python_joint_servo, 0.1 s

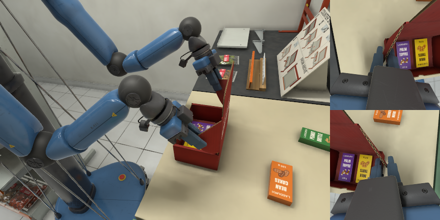R joints -10 4 118 -6 -83 9, 569 -151 162, 65 1 -76, 0 -100 0, 15. L joints -6 23 96 13 -91 -22, 648 109 165, 43 -27 -86, -53 -85 0, 13. Torso joints 687. Camera 557 -510 573, -15 76 -63, 99 9 -12
right.servo_j([-0.182, 0.076, 2.067, -0.112, -1.450, 0.152])
right.gripper.move(0.015)
left.servo_j([-0.097, 0.410, 1.675, 0.232, -1.593, -0.392])
left.gripper.move(0.013)
torso.move(0.687)

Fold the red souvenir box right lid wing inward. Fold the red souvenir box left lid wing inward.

right.servo_j([-0.291, 0.100, 2.038, -0.283, -1.493, 0.377])
right.gripper.move(0.001)
left.servo_j([-0.161, 0.375, 1.730, 0.118, -1.577, -0.193])
left.gripper.move(0.007)
